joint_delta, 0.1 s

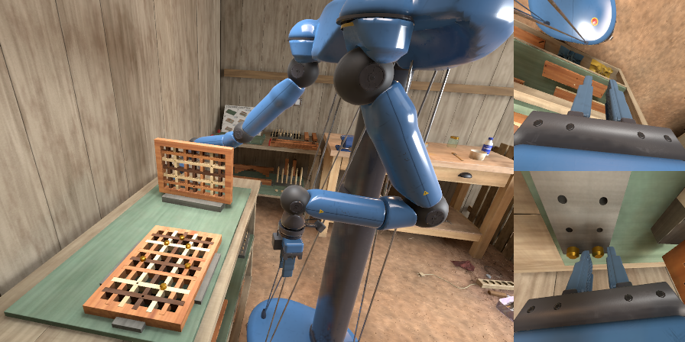R joints 38 36 39 22 -52 -47, 620 -549 882, 50 -1 -87, 1 100 -1, 25. L joints -9 -42 138 0 -95 9, 183 198 942, 0 0 -100, 0 100 0, 24. Torso joints 801. Base. Camera 361 742 1472, -13 -91 -38, -99 11 6

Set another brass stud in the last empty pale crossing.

R500497506499497502475 B500500500
